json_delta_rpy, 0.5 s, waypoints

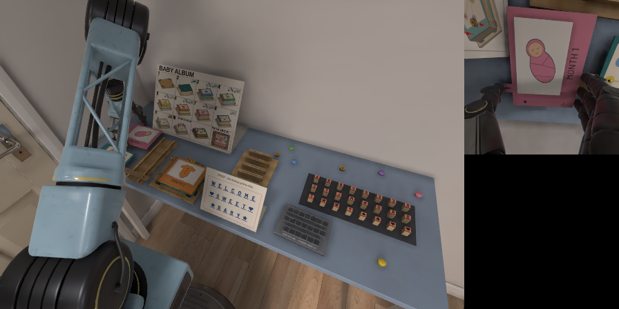R 672 472 828, -2 -1 -100, -100 3 2, 143, tips 0 -85 176, 30 82 178, 0 81 178, -30 81 178. Base. Camera 51 -281 1540, 63 26 -73, 34 -94 -4

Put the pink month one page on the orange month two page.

{"arm": {"position": {"x": -20.5, "y": -14.1, "z": 36.9}, "rotation": {"roll": 0.1, "pitch": -0.1, "yaw": -0.6}, "grip": 0.84, "thumb": {"thumb_x": 0.0, "thumb_y": 5.2, "thumb_z": 1.7}, "index": {"index_x": 0.0, "index_y": -4.0, "index_z": 1.0}, "middle": {"middle_x": 0.0, "middle_y": -2.9, "middle_z": 0.9}, "ring": {"ring_x": 0.0, "ring_y": -2.8, "ring_z": 1.3}}, "base": {"forward": 0.7, "left": 0.0, "turn_left": 0.0}}
